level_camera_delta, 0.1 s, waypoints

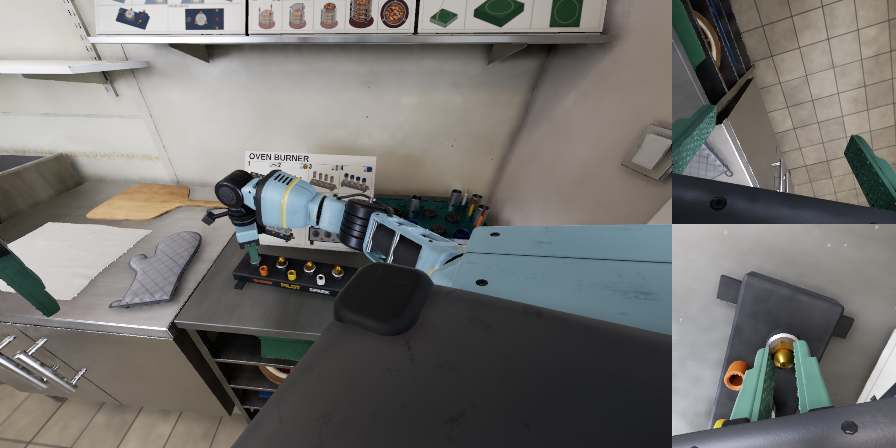R -229 472 502, 0 100 0, -34 0 94, 18. L -314 197 94, 0 100 0, -57 0 -82, 110. Base. Head -55 36. Camera 537, 0 59 81, 100 0 0

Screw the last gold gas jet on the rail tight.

R500500500500499500510 L500500500 B500499500 E505500
